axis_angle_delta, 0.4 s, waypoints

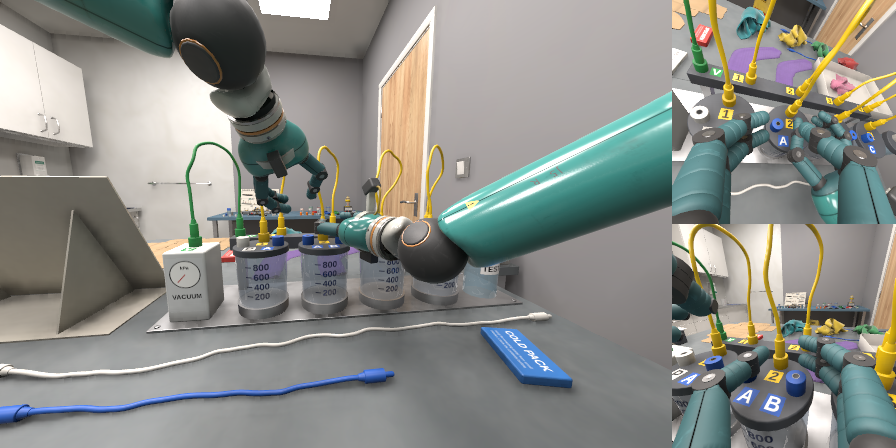R 639 133 178, 75 66 1, 66 -75 1, 32, tips 0 -25 146, 12 24 146, -12 24 147. L 573 185 230, 81 7 -58, 31 -89 32, 32, tips 0 25 145, 12 -24 146, -12 -24 146. Base. Camera 198 22 241, 96 24 -14, 24 -97 0

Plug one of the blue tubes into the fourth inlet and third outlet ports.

right position: -0.7 -5.3 4.0; rotation: -0.83 0.06 -0.55 9.3; thumb: 0.0 0.0 0.0; index: 0.0 0.0 0.0; middle: 0.0 0.0 0.0
left position: -2.2 -1.6 -2.0; rotation: -0.73 0.54 0.42 25.9; gripper: 3.2; thumb: 0.0 0.1 0.0; index: 0.0 0.0 0.0; middle: 0.0 0.0 0.1
base: 0.0 0.0 0.0
